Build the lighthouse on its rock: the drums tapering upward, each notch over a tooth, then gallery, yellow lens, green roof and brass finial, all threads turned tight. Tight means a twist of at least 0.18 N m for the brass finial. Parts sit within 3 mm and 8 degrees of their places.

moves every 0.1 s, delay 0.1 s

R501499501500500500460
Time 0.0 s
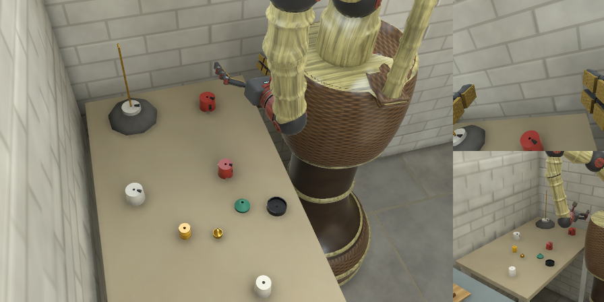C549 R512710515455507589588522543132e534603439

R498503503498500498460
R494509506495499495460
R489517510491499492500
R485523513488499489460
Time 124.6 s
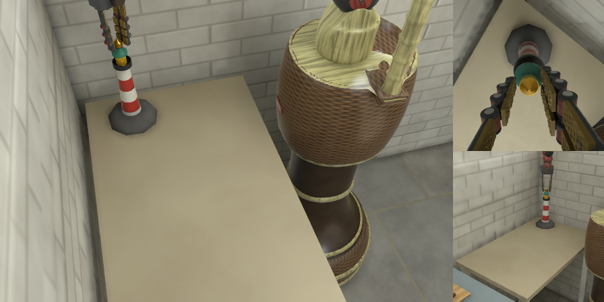C549 R428696522500600500560500580034e518572521

hold
hold
hold
hold
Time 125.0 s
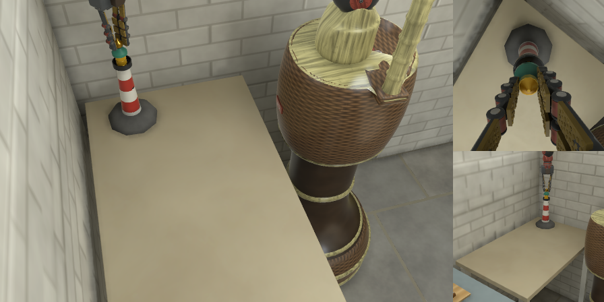C549 R428696522500600500560500580024e518572521

hold
hold
R501498500500504501500
R501498500500523501500
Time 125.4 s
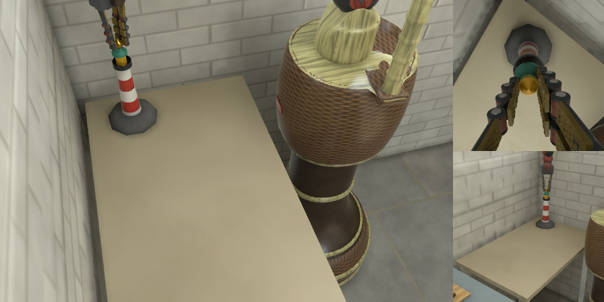C549 R428696522500600500560500580023e518572521

R501498500500544500500
R501498500500554500500
R501498500500556500500
R501498500500556500500
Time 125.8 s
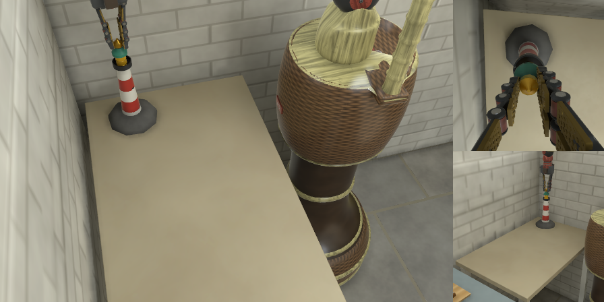C549 R428696522500600500596500528023e518572521

R501498500500556500500
R501498500500556500500
R501498500500556500500
R501498500500556500500
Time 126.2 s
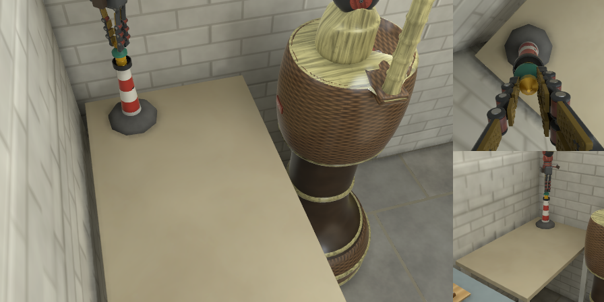C549 R428696522500600500585500448023e518572521

R501498500500556500500
R501498500500556500500
R500498500500556500500
R500498500500557500500
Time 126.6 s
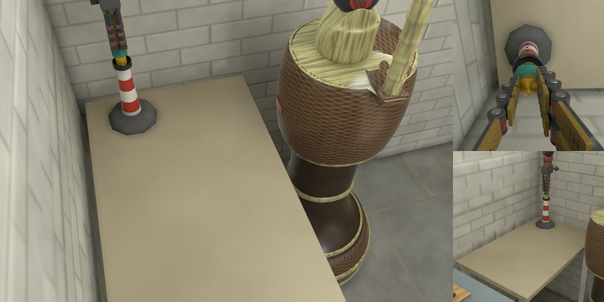C549 R428696522500600500518500402023e518572521

R500498500500557500500
R500498500500556500500
R500498500500556500500
R500498500500556500500
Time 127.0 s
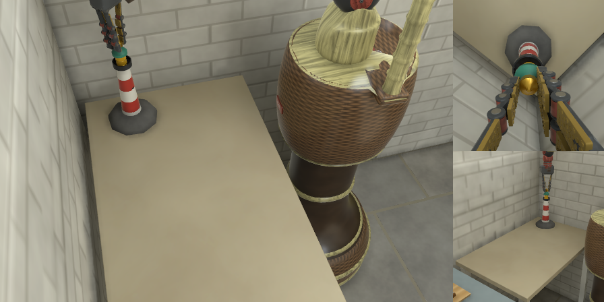C549 R429696522500600500439500421023e518572521

R500498500500556500500
R500498500500556500500
R500498500500556500500
R500498501500556500500
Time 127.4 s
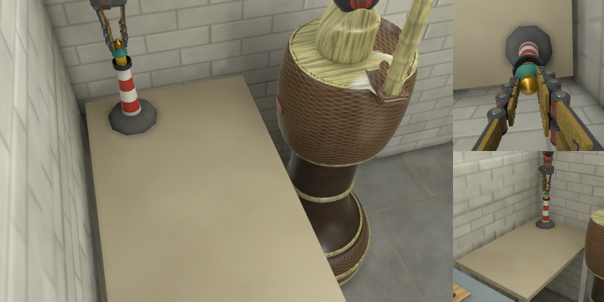C549 R428696521500600500400500492023e518572521

R500498501500556500500
R501498501500556500500
R501498501500556500500
R501498501500556500500
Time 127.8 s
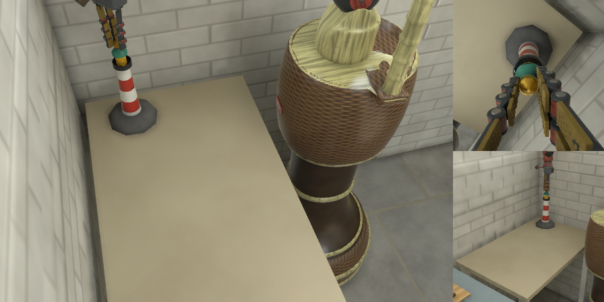C549 R428696521500600500427500569023e518572521

R501498501500552500500
R501498500500533500500
hold
R501498500500502500500
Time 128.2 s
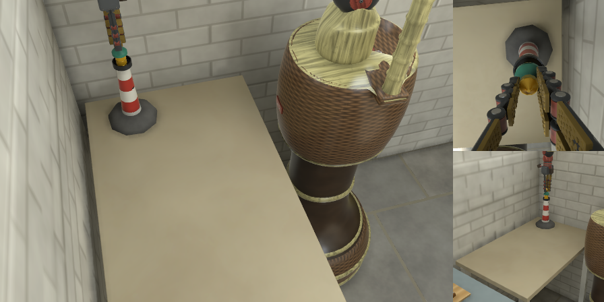C549 R428696521500600500479500598023e519572521

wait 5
R501497501
hold
hold
R501497501500500500511
hold
hold
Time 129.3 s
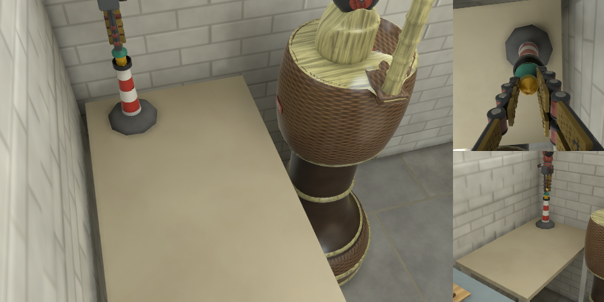C549 R428696521500600500480500598023e519572521

hold
hold
R502499500
R502499499500488500500
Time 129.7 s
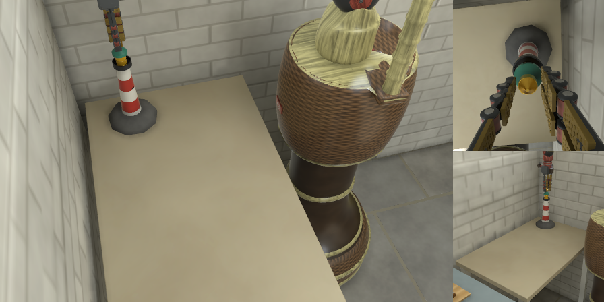C549 R428695522500600500480500598034e519572521

R501499499500468500500
R501499500500454500500
R501499500500449500500
R502498501500448500500
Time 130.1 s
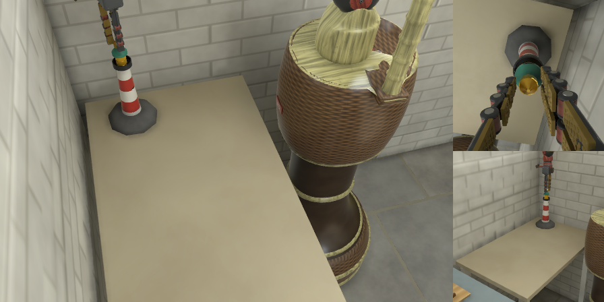C549 R428696522500600500443500582034e519572521

R502498500500448500500
R501498500500448500500
R501498500500448500500
R501499500500448500500
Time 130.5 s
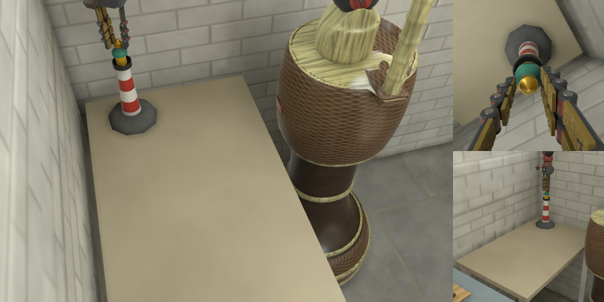C549 R428695522500600500402500518034e519572521

R501499500500449500500
R501498501500449500500
R501498501500448500500
R501498500500448500500
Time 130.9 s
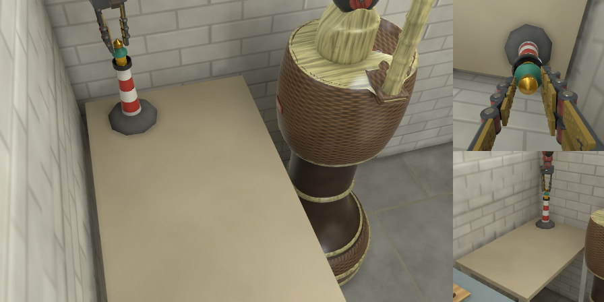C549 R428696522500600500417500445034e518572521

R501498500500448500500
R501498500500448500500
R502499500500448500500
R502499500500449500500
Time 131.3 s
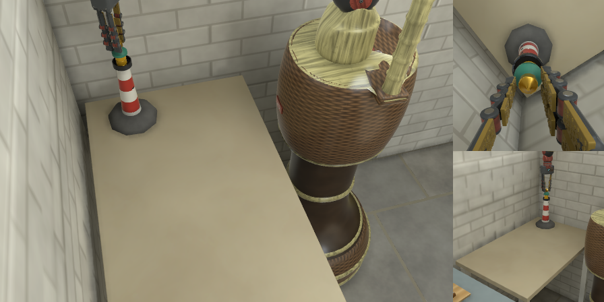C549 R428695522500600500479500402034e518572521

R501498500500449500500
R501498500500448500500
R501498500500448500500
R501499501500448500500
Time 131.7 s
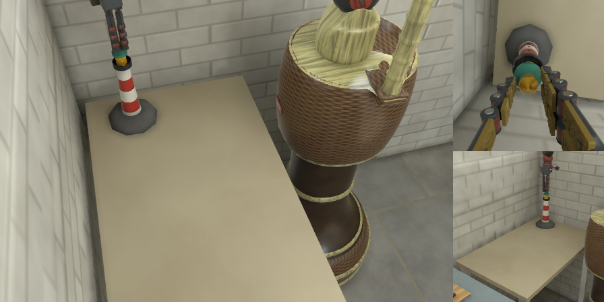C549 R428695521500600500553500415034e519572521

R501498501500448500500
R502498500500449500500
R501498500500449500500
R501499500500448500500
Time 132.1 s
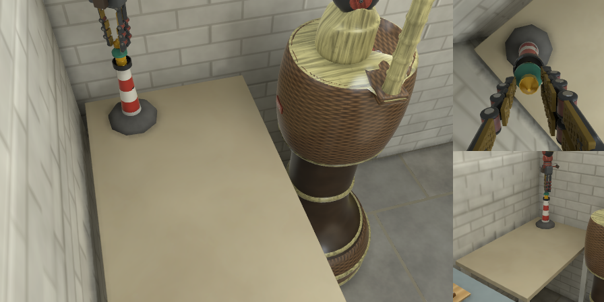C549 R428695522500600500597500477034e519572521

R501499500499448500500
R502498500499460500500
R502498501500480501500
hold
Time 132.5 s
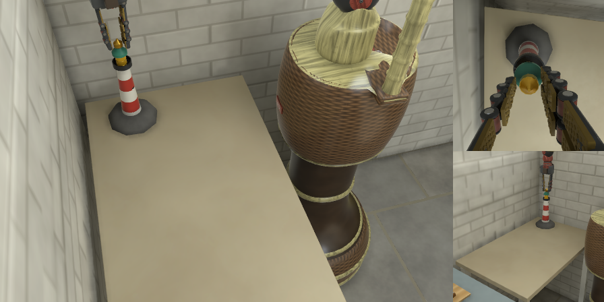C549 R428695522500600500589500546034e518572521

hold
R501499500500501500466
hold
hold
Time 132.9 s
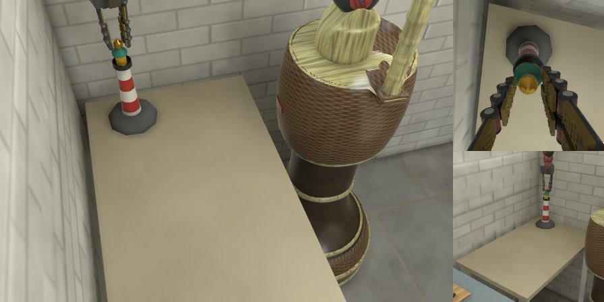C549 R428695522500600500587500550034e519572521

R501498500
hold
hold
hold
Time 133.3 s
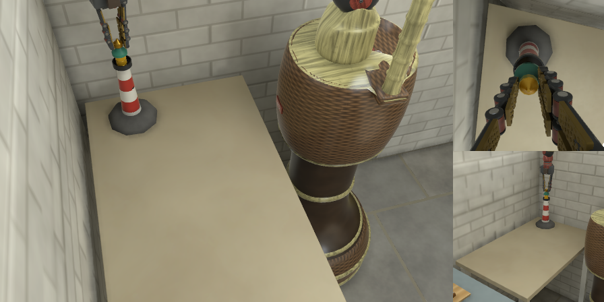C549 R428696522500600500587500550024e519572521

hold
hold
hold
R502498500500512500500
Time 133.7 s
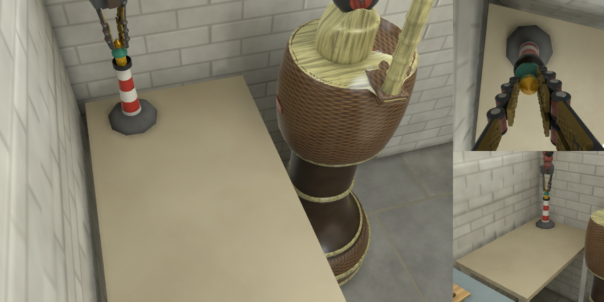C549 R428696522500600500587500550023e519572521

R502498500500535500500
R502498500500551500500
R502498500500555500500
R502498500500556500500
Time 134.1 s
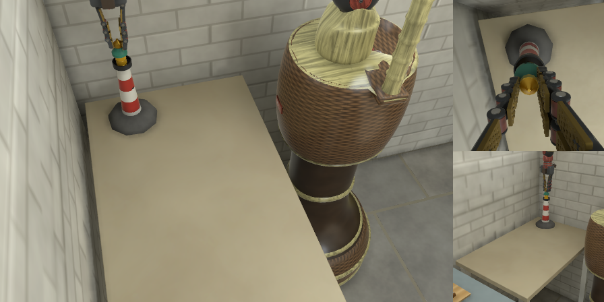C549 R428696522500600500600500508023e519572521

R501498500500556500500
R501498499500556500500
R501498499499556500500
R501498499499556500500
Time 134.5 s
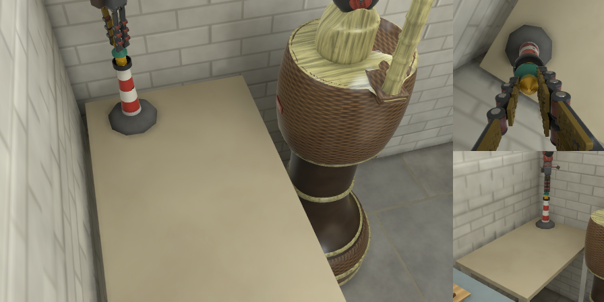C549 R428696522500600501573501431023e519572521

R501498499500556500500
R501498499500556500500
R501498500500556500500
R500498500500556500500
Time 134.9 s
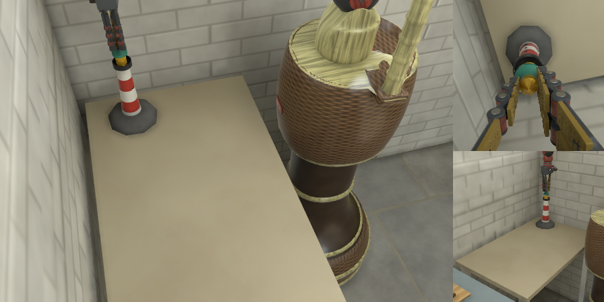C549 R429696522500600501498501400023e519572521

R500498500500556501500
R500498500500556501500
R500498500500556501500
R500498500500556500500
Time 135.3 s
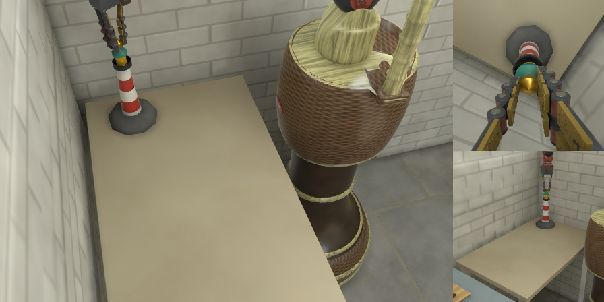C549 R429696522501600500425501434023e518573521

R500498500500556500500
R500498500500556501500
R500498501500556501500
R500498501500557500500
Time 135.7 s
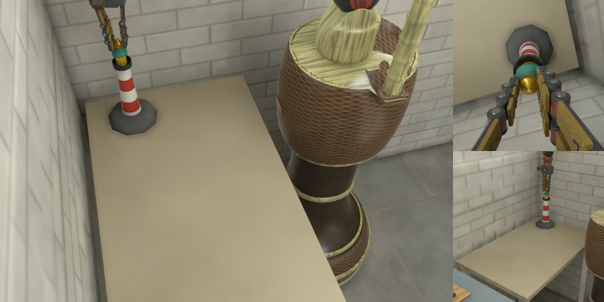C549 R429696521501600500401501512023e518573521

R500498501500557500500
R501498501500556500500
R501498501500556500500
R501498501501543500500
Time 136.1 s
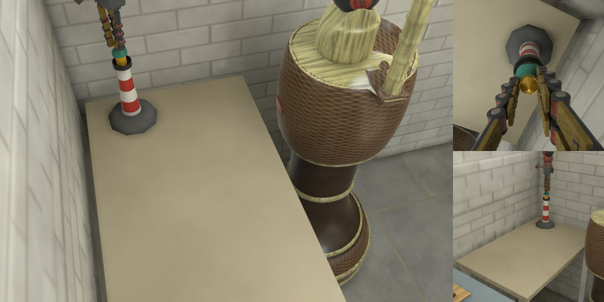C549 R428696521500600499442501582023e519573521

R501498501501521500500
R501498501500506500500
Re494499499
hold
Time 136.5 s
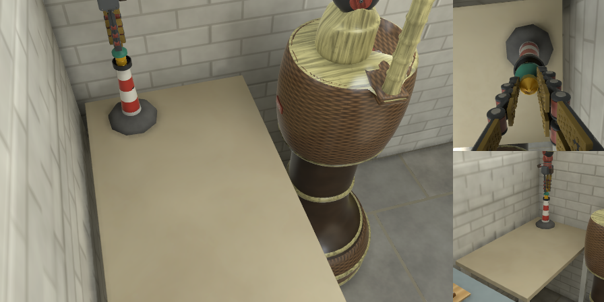C549 R428696521500600500479500598023e519573521

hold
hold
R501498501500500500511
hold
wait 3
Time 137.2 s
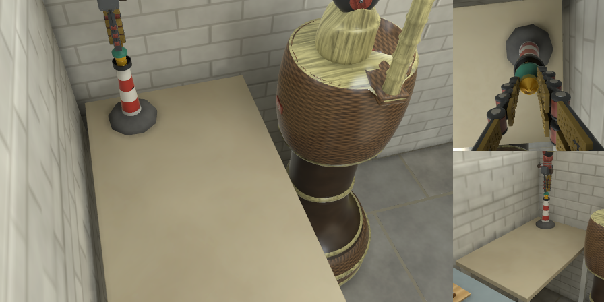C549 R428696521500600500479500598023e518572521

hold
hold
hold
R502499500500488500500
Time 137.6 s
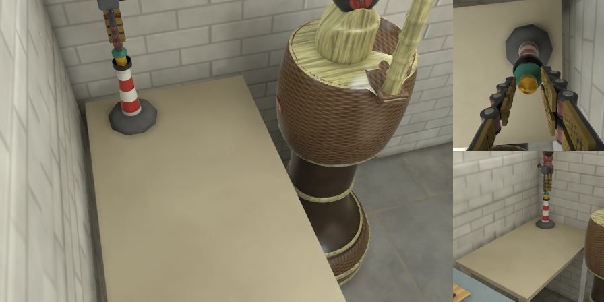C549 R428696522500600500479500598034e518572521

R502499500500467500500
R501498500500453501500
R501498500500448501500
R502498500500448500500
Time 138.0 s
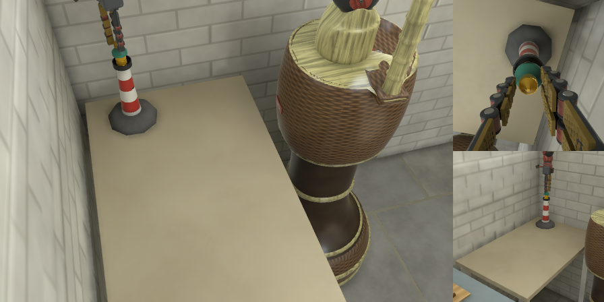C549 R428696522500600500442500581034e518572521

R502498500500448500500
R501498500500448500500
R501498500500447500500
R501498500500447500500
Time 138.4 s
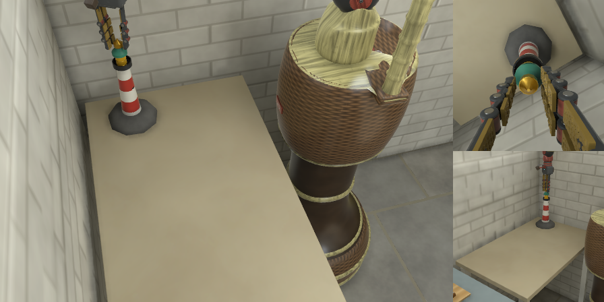C549 R428696522500600500401500517034e519572521

R501499500500448500500
R501499501500448500500
R501498501500448500500
R501498500500448500500
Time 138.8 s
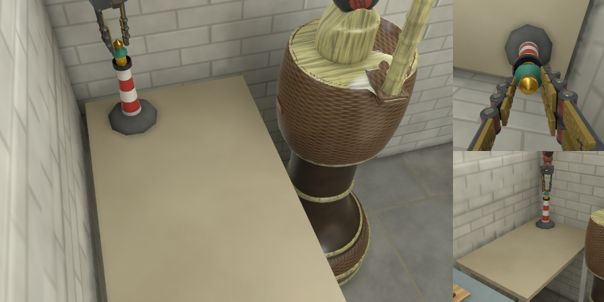C549 R428696522500600500419500442034e518572521

R501498500500448500500
R501498500500448500500
R501498500500448500500
R501498500500447500500
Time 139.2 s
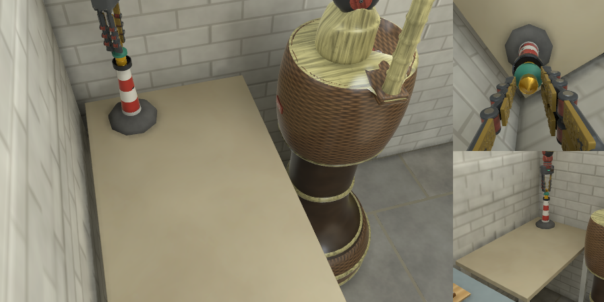C549 R428696522500600500483500402034e518572521

R501498500500447500500
R501498500500448500500
R501499500499448500500
R501499500499448500500
